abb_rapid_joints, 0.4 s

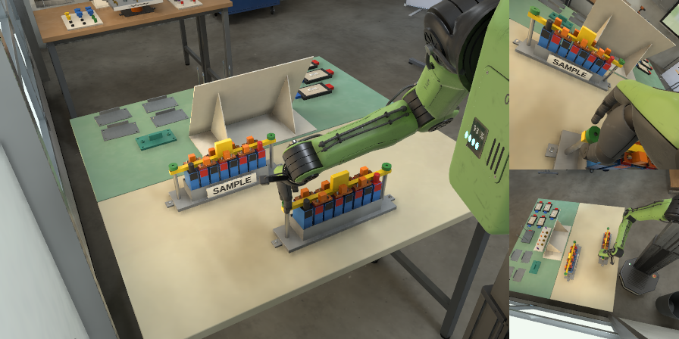R joints -25 40 108 -87 104, 275 -453 134, 0 0 -100, 4 -100 0, 20, tips 15 22 124, 15 71 125, 6 43 72, -10 41 64. Torso joints 933. Base. Camera 426 386 879, -8 -80 -60, -99 13 -4
MoveAbsJ [-25.4,39.9,107.9,-86.6,104.3], vmax, fine, tool0;
g_MoveTo 20.4;
Set_thumb [15.3,21.8,123.9];
Set_index [15.4,71.3,125.3];
Set_middle [6.2,43.1,72.3];
Set_ring [-10.0,41.0,64.0];
Set_torso [932.9];
Set_base [0.0,0.0,0.0];

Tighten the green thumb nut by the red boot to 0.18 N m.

MoveAbsJ [-26.4,40.9,109.7,-88.6,105.9], vmax, fine, tool0;
g_MoveTo 19.8;
Set_thumb [15.3,22.0,124.0];
Set_index [15.7,71.1,125.6];
Set_middle [5.7,43.2,73.5];
Set_ring [-10.0,39.8,65.7];
Set_base [-0.1,0.0,0.0];
